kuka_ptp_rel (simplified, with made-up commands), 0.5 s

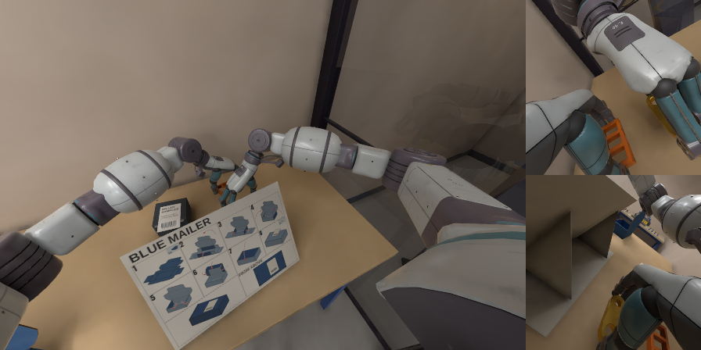R joints 68 51 -69 99 103 -71 -63, 593 -167 89, 0 0 -100, -21 98 0, 91, tips 22 5 155, 30 116 157, 5 117 155. L joints 75 19 -74 80 79 -58 -23, 711 -139 85, 0 0 -100, -23 97 0, 84, tips 21 -5 153, 30 -109 155, 6 -109 154. Torso joints 557. Base. Head -25 42. Camera 120 -35 664, 67 -31 -67, -42 -91 0

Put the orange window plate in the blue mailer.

R: PTP_REL {A1 -0.05, A2 0.02, A3 0.00, A4 0.32, A5 -0.13, A6 0.11, A7 0.29}
R: GRIP(75.9)
L: PTP_REL {A1 -0.09, A2 0.30, A3 0.00, A4 0.47, A5 -0.10, A6 0.01, A7 0.18}
L: GRIP(68.7)
L: SET_thumb({thumb_x -0.9, thumb_y 4.3, thumb_z 0.0})
L: SET_index({index_x -0.8, index_y -2.0, index_z 0.1})
L: SET_middle({middle_x 0.8, middle_y -2.0, middle_z 0.0})
